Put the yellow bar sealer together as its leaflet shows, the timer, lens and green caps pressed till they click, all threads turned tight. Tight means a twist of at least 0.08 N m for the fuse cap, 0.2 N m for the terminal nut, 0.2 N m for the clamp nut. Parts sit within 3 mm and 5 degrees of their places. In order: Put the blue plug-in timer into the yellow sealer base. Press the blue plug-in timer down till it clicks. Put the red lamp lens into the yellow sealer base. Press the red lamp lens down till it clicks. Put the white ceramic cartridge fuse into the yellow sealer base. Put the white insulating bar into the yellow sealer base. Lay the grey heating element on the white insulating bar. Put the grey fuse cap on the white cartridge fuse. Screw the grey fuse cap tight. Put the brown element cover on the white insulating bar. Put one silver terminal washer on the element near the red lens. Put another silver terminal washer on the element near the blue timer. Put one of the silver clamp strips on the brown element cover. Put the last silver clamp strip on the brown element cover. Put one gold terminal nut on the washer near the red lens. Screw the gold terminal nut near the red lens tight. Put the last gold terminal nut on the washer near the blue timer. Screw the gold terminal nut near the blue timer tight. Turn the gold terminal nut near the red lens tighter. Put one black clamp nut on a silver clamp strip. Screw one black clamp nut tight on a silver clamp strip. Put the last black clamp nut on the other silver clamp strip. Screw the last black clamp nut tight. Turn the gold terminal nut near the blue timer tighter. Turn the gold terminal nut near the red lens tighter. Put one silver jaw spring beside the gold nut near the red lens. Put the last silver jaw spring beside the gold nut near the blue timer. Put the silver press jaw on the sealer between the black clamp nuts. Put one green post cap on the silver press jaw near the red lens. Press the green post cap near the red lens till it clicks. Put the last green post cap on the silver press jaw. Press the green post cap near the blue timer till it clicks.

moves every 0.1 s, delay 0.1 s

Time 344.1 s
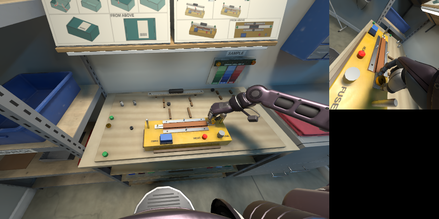C549 R560608324500600500404500528005t503527604i523551605m506538558r491535552l482534547e612549263

Rt511508497i494492496
Rt511509497i494491496
Rt511510497i494490497
Rt510511497i495489497
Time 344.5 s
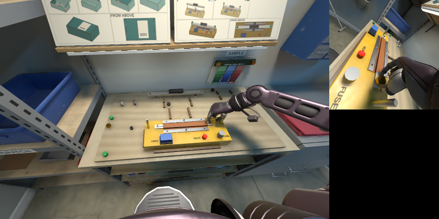C549 R560608324500600500404500528010t509523604i517554605m506538558r491535552l482534547e612549262

hold
Rt504499500i498501500
Rt502496500i499504500
hold
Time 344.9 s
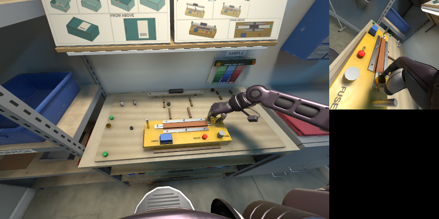C549 R560608324500600500404500528013t515522605i512556606m506538558r491535552l482534547e612549262

Rt495497499i504503499
Rt489500500i510500500
Rt485505500i514496500
Rt487507500i513494500
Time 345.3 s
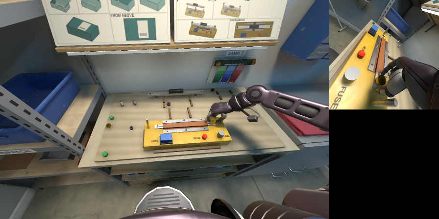C549 R560608324500600500404500528016t505520605i521558606m506538558r491535552l482534547e612549263

Rt495509499i505492499
Rt503511499i497489498
Rt509512499i493487497
Rt510508500i494490498
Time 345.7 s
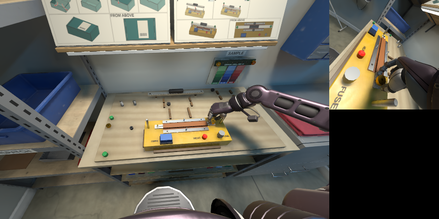C549 R560608324500600500404500528003t501528604i526550605m506538558r491535552l482534547e612549263

Rt510507499
Ri494492497
Rt510507498i493492496
Rt511508497
Rt512509497i494491496
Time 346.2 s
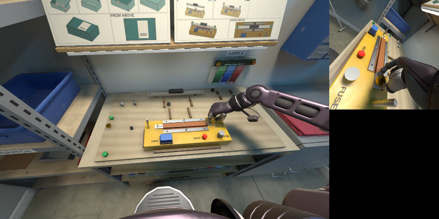C549 R560608324500600500404500528007t503526604i522552606m506538558r491535552l482534547e612549263

Ri494490496
Rt511511496
hold
Rt505500500i498500500
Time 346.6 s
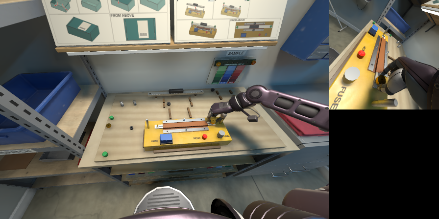C549 R560608324500600500404500528011t511523604i514555606m506538558r491535552l482534547e612549263

Rt502497500i498503500
Rt501496500i498505500
Rt498497499i502503499
Rt492499500i508501500
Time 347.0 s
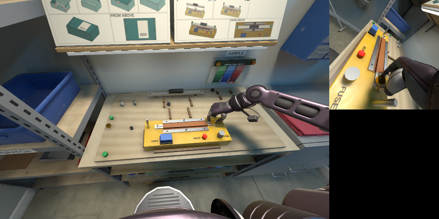C549 R560608324500600500404500528016t514520604i512558606m506538558r491535552l482534547e612549263

Rt486503500i513497500
Rt485506500i513494500
Rt491508500i508493500
Rt500510500i500491499
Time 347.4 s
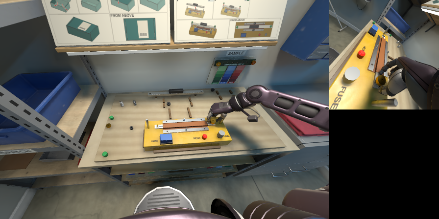C549 R560608324500600500404500528012t500523604i526555605m506538558r491535552l482534547e612549262

Rt508512499i495488497
Rt510512498i493488496
Rt510507499i494491497
hold
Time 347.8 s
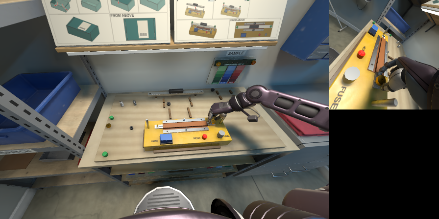C549 R560608324500600500404500528003t501529604i525550605m506538558r491535552l482534547e612549262

Rt510507499i494492497
Rt511507497i494492496
Rt512508497i494491496
Rt512509496i494491496
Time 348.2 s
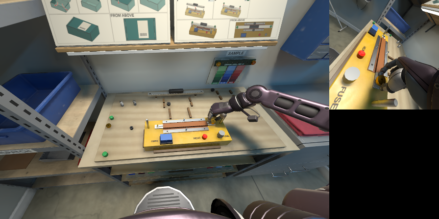C549 R560608324500600500404500528007t504526604i521552605m506538558r491535552l482534547e612549263

Rt511511497i494490497
hold
Rt508513497
Rt503498500i498502500
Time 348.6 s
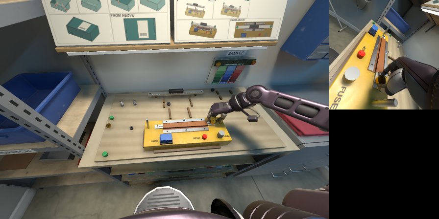C549 R560608324500600500404500528011t512523604i514555606m506538558r491535552l482534547e612549263

Rt502495500i498504500
Rt500495499i500504499
Rt494498499i505502499
Rt488502500i511499500
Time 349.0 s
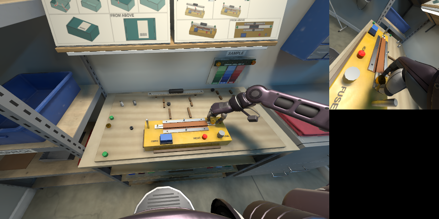C549 R560608324500600500404500528017t514519604i513558605m506538558r491535552l482534547e612549263

Rt485506500i514495500
Rt489507500i511493500
Rt497509499i504492499
Rt505511499i496489498
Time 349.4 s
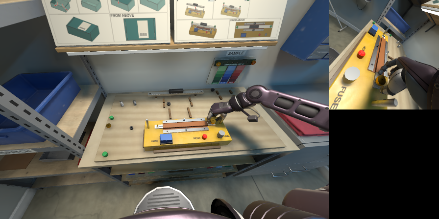C549 R560608324500600500404500528009t499524604i527553605m506538558r491535552l482534547e612549262

Rt509512499i493488497
Rt510507500i494491498
Ri494492497
Rt510507499
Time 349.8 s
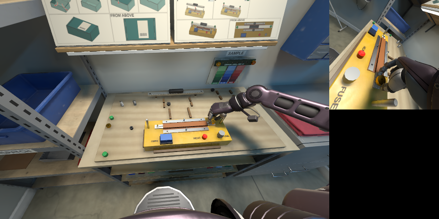C549 R560608324500600500404500528004t502528604i525550605m506538558r491535552l482534547e612549263

Rt511508498i494492496
Rt511508497i494491496
Rt511509496i493491496
Rt511510496i494490496
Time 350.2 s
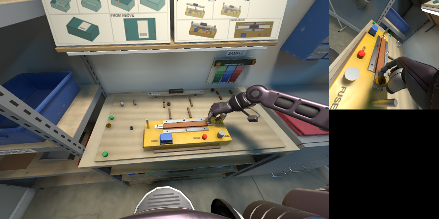C549 R560608324500600500404500528008t505525604i520553605m506538558r491535552l482534547e612549263

Rt510511496i495489496
Rt509512497
Rt504500500i498501500
Rt502497500i499504500
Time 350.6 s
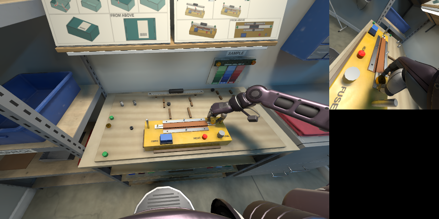C549 R560608324500600500404500528011t513523604i513554605m506538558r491535552l482534547e612549262

Rt501496500i499505500
Rt497497500i503503500
Rt491500500i509500500
Rt485504500i513496500
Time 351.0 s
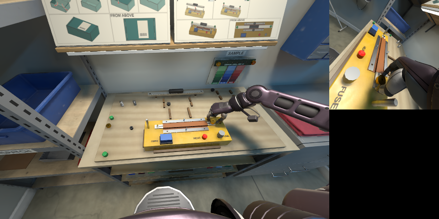C549 R560608324500600500404500528017t513519604i514559605m506538558r491535552l482534547e612549263

Rt486507500i513493500
Rt493508500i507492500
Rt502510499i499490498
Rt508512499i493488497
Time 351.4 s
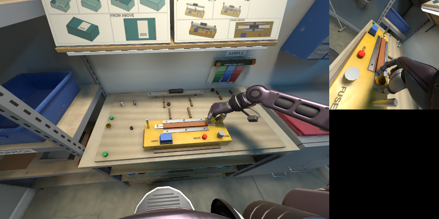C549 R560608324500600500404500528007t499526604i528552605m506538558r491535552l482534547e612549262

Rt511508499
hold
Rt510507499i495492497
Rt510507498i494492496
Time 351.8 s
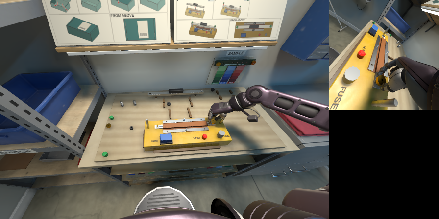C549 R560608324500600500404500528004t502528604i525550605m506538558r491535552l482534547e612549263

Rt510508497i493492496
Rt511509497i493491496
Rt511510497i494490497
Rt511511496i495489496
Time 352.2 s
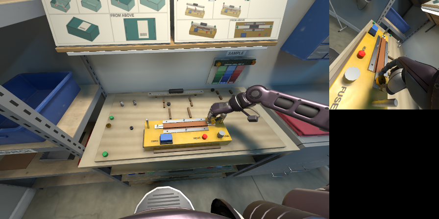C549 R560608324500600500404500528009t506524604i518554605m506538558r491535552l482534547e612549263

hold
Rt505500500i497500500
Rt503498500i499503500
Rt502496500i499505500
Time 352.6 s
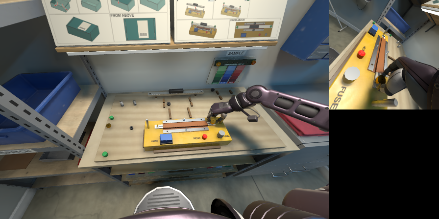C549 R560608324500600500404500528012t514522604i513555606m506538558r491535552l482534547e612549262

Rt499497499i501504499
Rt492498500i506502500
Rt487502500i512497500
Rt485506500i514494500
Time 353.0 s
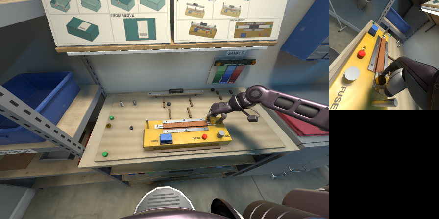C549 R560608324500600500404500528017t510519604i516560605m506538558r491535552l482534547e612549263

Rt490508500i509492500
Rt499509500i502491499
Rt506512499i495489498
Rt510512498i493488496
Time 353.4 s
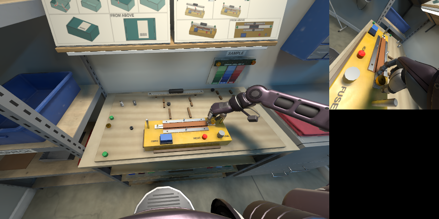C549 R560608324500600500404500528005t500527604i527551605m506538558r491535552l482534547e612549263

Rt510507499i494491497
hold
Rt510507499i494492497
Rt511508498
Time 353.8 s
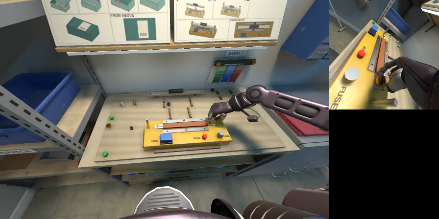C549 R560608324500600500404500528004t502527604i524550605m506538558r491535552l482534547e612549262

Rt511508497i493492496
Rt512509496i494491496
Ri494490496
Rt510512496
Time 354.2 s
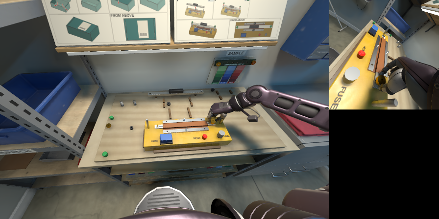C549 R560608324500600500404500528010t508524604i518554605m506538558r491535552l482534547e612549263

Ri498488497
Rt503499500i497501500
Rt502496500i498504500
Rt500495500i499504500
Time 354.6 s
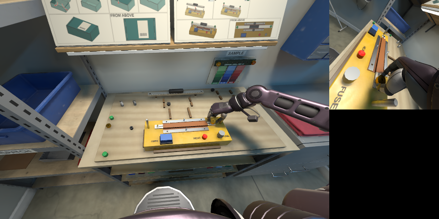C549 R560608324500600500404500528012t514522604i513556606m506538558r491535552l482534547e612549263

Rt495497500i504503500
Rt489501500i510500500
Rt485505500i514495500
Rt487507500i512493500
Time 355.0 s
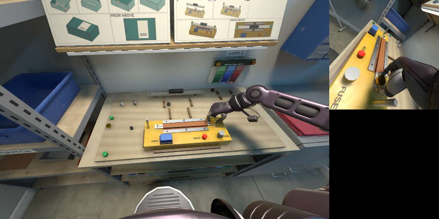C549 R560608324500600500404500528016t507519604i519559606m506538558r491535552l482534547e612549262

Rt495508500i505492499
Rt504511499i497490498
Rt509513498i493488496
Rt511508499i494491497
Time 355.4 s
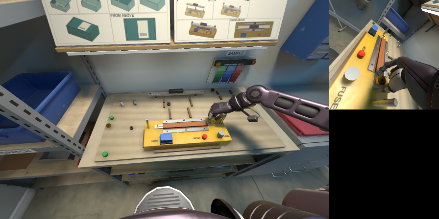C549 R560608324500600500404500528003t500528604i526550605m506538558r491535552l482534547e612549262

hold
Rt510507499i495492497
Rt510507498i494492497
R499500499t511508497i493492496
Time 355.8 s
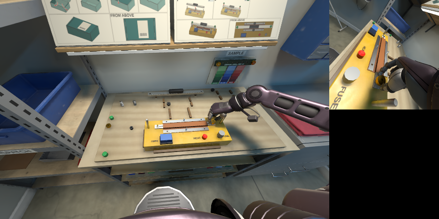C549 R560608324500600500404500528005t503527604i524551605m506538558r491535552l482534547e612549262

Rt511509497
Rt511510496i494490496
Rt511511497
Ri497489497
